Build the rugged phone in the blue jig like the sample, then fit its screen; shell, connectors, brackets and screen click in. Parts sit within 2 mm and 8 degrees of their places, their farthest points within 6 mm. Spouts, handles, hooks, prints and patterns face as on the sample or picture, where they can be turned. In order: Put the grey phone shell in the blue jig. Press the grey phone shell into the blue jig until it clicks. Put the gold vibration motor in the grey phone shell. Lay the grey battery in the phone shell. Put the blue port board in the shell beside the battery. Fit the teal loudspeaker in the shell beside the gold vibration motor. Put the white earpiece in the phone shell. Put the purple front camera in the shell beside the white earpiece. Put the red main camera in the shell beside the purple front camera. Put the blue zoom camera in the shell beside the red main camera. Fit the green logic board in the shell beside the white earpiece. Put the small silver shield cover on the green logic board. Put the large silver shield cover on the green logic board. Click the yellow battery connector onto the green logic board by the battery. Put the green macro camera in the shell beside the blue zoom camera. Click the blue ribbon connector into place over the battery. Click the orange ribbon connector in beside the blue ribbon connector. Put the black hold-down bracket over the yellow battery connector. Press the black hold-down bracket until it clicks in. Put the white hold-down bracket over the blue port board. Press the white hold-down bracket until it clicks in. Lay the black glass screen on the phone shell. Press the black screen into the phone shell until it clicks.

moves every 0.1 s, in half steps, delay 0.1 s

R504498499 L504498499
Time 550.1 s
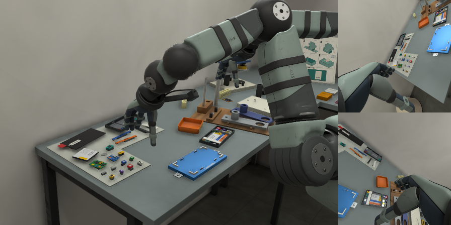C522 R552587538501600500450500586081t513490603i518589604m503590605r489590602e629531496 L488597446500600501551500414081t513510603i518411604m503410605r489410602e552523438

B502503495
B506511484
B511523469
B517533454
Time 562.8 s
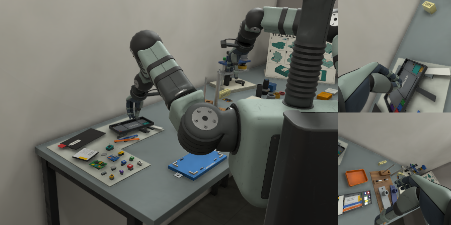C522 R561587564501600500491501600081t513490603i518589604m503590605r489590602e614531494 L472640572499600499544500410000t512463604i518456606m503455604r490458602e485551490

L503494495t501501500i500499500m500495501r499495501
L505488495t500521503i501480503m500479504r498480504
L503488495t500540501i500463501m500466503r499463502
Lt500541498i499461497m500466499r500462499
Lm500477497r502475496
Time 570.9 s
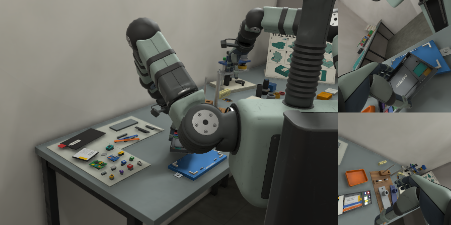C522 R561587564501600500491501600081t513490603i518589604m503590605r489590602e614531494 L518640525500600499401500513074t511503604i518416605m503416605r489416602e484542482

L528500472500536500500t502466499r501505501
L530502472500536500500
L530502472500536500500
L529504474500536500500
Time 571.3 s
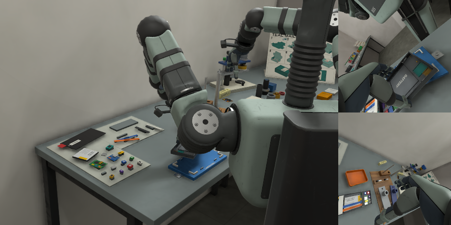C522 R561587564501600500491501600081t513490603i518589604m503590605r489590602e614531494 L524641520500600499408501540074t511503604i518416605m504416605r490416602e491541486

L528506472498536500500
L527510475498532500500
L518514483500520500500
L508518492502508500500
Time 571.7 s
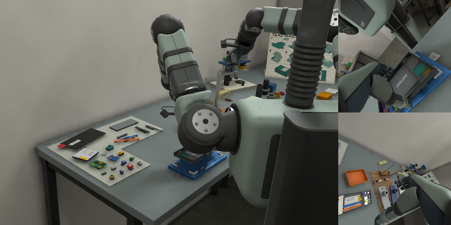C522 R561587564501600500491501600081t513490603i518589604m503590605r489590602e613531494 L530643514500600498422501563075t512503604i518416605m504416605r490416602e500540490

hold
L500502498500500500500
hold
Lt503466499m499511501r500505501
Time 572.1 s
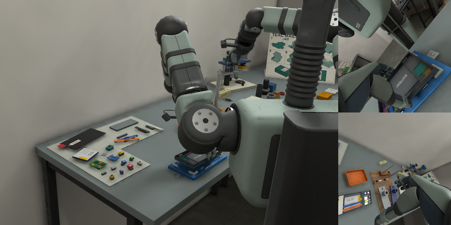C522 R561587564501600500491501600081t513490603i518589604m503590605r489590602e613531494 L530645513500600499425501566075t512503604i518416605m504416605r490416602e502541491

hold
L503504495504498499500
L502510491507496496500
L502512491
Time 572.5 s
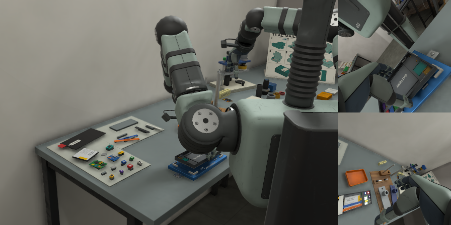C522 R561587564501600500491501600081t513490603i518589604m503590605r489590602e614531494 L531646513501600500424501565074t514503605i518416605m503416606r490416603e502541491

L501510496502498500500
L502506500
L502506500t500466499m500510500r500503500
L502508500
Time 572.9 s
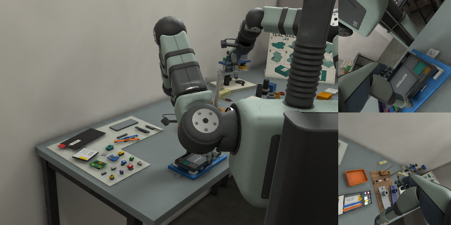C522 R561587564501600500491500600081t513490603i518589604m503590605r489590602e614531494 L531648512502600502423500564074t514503605i518416605m503416606r490416603e501542491

hold
Lt499466498r500505501
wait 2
L502498500
L502490500
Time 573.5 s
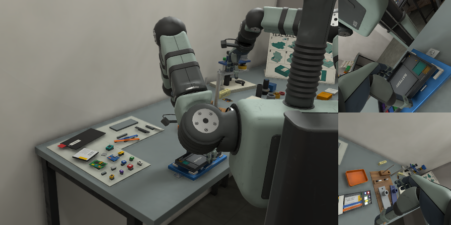C522 R561587564501600500491500600081t513490603i518589604m503590605r489590602e613531494 L531648512502600502423500564074t513503604i518416605m503416605r489416602e501542492

hold
L503494497
hold
hold
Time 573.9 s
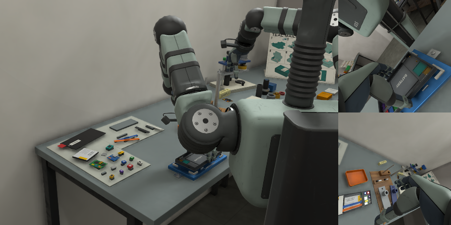C522 R561587564501600500491501600081t513490603i518589604m503590605r489590602e613531494 L531647512502600502423500564074t513503604i518416605m503416605r489416603e501541491

L500500498500502498500
L500502498500504498500
L500506498
L501506498
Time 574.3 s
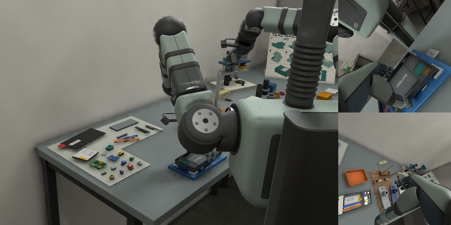C522 R561587564501600500491501600081t513490603i518589604m503590605r489590602e614531494 L531647512503600502424501565074t513503604i518416605m503416605r489416603e501541491

L501506498
L501504498
L501502498
hold
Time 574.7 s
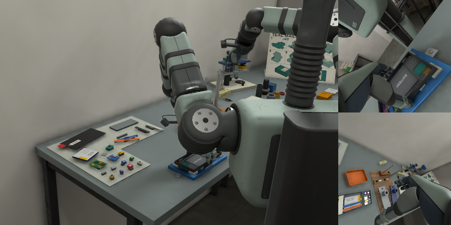C522 R561587564501600500491501600081t513490603i518589604m503590605r489590602e614531494 L531649512503600502424501565074t513503604i518416605m503416605r489416603e501542492

L502500500
hold
Lt499466499m501510500r501504500
hold
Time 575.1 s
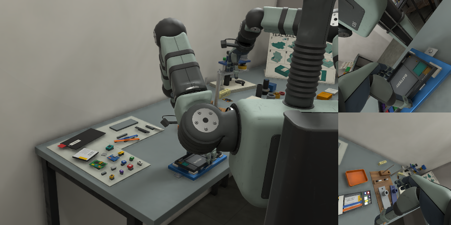C522 R561587564501600500491501600081t513490603i518589604m503590605r489590602e614531494 L531649512503600502424501565074t513503604i518416605m503416605r489416603e501543492

Lt499474500i500515502m501508500r500503500
Lt500491501i500505501m500503500r500501500
Lt501500500i500499500m499500500r500500501
Lt500501500m499500500r500500501
Li500499500m500499500r500499500
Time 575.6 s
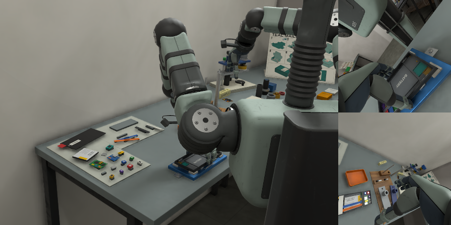C522 R561587564501600500491501600081t513490603i518589604m503590605r489590602e614531494 L531649512503600502424501565078t513505604i518415605m503415605r490415603e501543492

Lt500500501m500499500r500499500
Lt500502500i500498500m500497500r500497500
Li500498499
Lr500499500
Lt500501500m500501500
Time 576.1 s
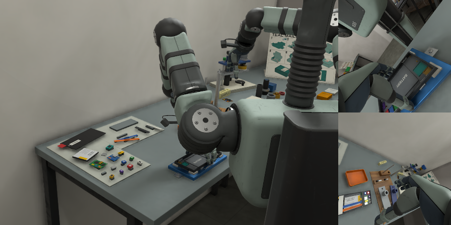C522 R561587564501600500491501600081t513490603i518589604m503590605r489590602e613531494 L531649512503600502424501565081t513508604i518412604m503412605r490412603e501543492

Lm500501500
hold
hold
L501494498
L501490498i500497499
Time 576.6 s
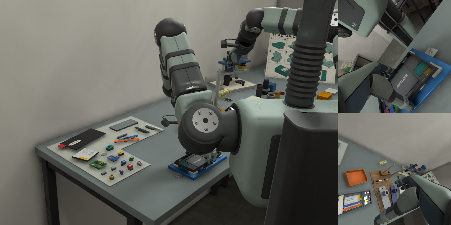C522 R561587564501600500491501600081t513490603i518589604m503590605r489590602e614531494 L531649512503600502424501565081t513509604i518413605m503413605r490412603e501543492

L501484498
L501480498i500497499
L501486498i500499500
Li500501500m500499500
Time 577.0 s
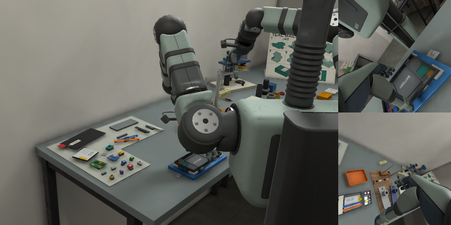C522 R561587564501600500491501600081t513490603i518589604m503590605r489590602e614531494 L531645512503600502424501565081t513509604i518411604m503413605r490412603e501541490

hold
hold
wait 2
Lt500495501i500506501m500503500r500502499
Lt500491501i500510501m500507500r500506499
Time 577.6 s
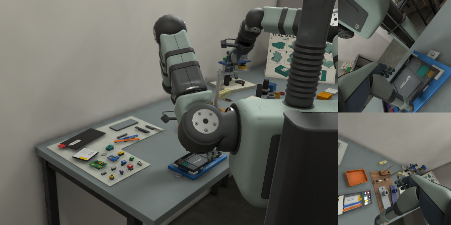C522 R561587564501600500491501600081t513490603i518589604m503590605r489590602e613531494 L531645512503600502424501565081t513508604i518413605m503412605r490413603e501540490

L504498499t500489500i500512500m500510500r500508500
L504498499499500502500t500490500i500511500m500511500r500510500
L502500500t500491500i500510500m500511500r500510500
L502500500499500502500t500490500i500505500m500511500r500511500
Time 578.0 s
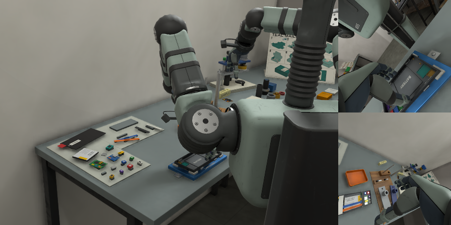C522 R561587564501600500491501600081t513490603i518589604m503590605r489590602e614531494 L531645512502600501424501565057t513496605i518428605m503424605r490423602e501540490

Lt500496500i500505500m500505500r500507500
Lt500497500i500504500m500505500r500505500
L502498500499500502500t500497500m500504500r500504500
hold
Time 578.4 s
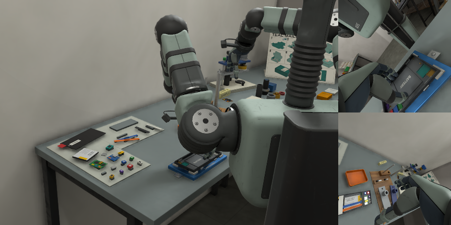C522 R561587564501600500491501600081t513490603i518589604m503590605r489590602e614531494 L531645512501600500424501565043t513489605i518434605m503433605r490432602e502540491

Lt500496500i500503500
L503500497t501483497i499510499m500505499
L503508497t500498500i500501500m500501500
L501516498t500504500i500497500m500499500
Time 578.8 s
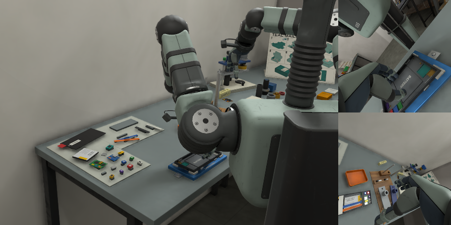C522 R561587564501600500491501600081t513490603i518589604m503590605r489590602e614531494 L531646513500600500424500565027t513479604i517441605m503437605r490435602e502541491

L500518500
L500516500
L500514500
L498518500
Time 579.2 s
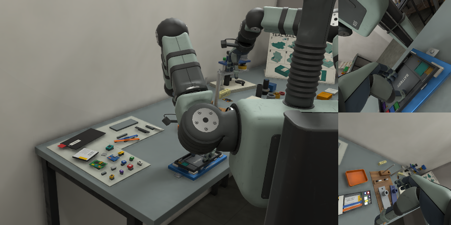C522 R561587564501600500491500600081t513490603i518589604m503590605r489590602e614531494 L531649513501600500425501566035t513484604i518436605m503436605r490435602e502543493

L498520500t499503500
L498524500m500499501
L498524500499498504500
Lt499504501
